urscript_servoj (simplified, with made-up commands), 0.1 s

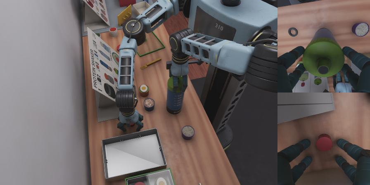R joints 79 3 -103 57 -93 73 88, 543 -11 18, 0 0 -100, -84 54 0, 46, tips 19 -31 131, 19 31 131, -19 31 131, -19 -31 131. L joints 126 23 -110 128 -67 67 157, 311 16 206, 0 0 -100, 47 88 0, 66, tips 19 41 131, 19 -42 131, -19 -42 131, -19 42 131. Torso joints 758. Base. Camera 694 421 877, -26 -54 -80, -85 53 -8
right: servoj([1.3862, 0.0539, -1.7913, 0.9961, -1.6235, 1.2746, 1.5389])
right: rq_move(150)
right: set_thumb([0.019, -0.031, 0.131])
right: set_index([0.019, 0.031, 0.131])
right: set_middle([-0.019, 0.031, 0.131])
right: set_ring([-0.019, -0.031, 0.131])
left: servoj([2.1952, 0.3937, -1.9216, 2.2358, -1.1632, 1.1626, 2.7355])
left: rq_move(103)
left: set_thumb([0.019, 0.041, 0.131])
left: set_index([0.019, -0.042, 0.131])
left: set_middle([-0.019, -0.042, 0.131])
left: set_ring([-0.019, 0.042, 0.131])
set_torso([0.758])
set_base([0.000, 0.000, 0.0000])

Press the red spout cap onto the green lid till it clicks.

right: set_index([0.019, 0.032, 0.131])
left: rq_move(145)
left: set_thumb([0.019, 0.022, 0.128])
left: set_index([0.019, -0.014, 0.126])
left: set_middle([-0.019, -0.015, 0.126])
left: set_ring([-0.019, 0.015, 0.126])
set_base([0.000, 0.000, 0.0004])
